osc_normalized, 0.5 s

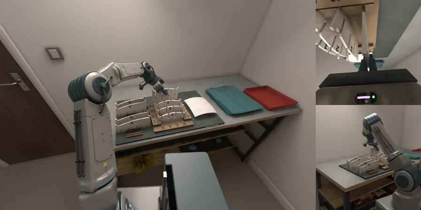R -162 -608 145, -61 -12 -78, 19 -98 0, 5. Base. Head -93 39. Camera -81 65 592, -3 -77 -63, -100 5 0

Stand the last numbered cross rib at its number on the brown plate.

[-0.007, 0.000, -0.093, 0.000, 0.000, 0.000, 1.00, 0.000, 0.000, 0.000, 0.000, 0.000]
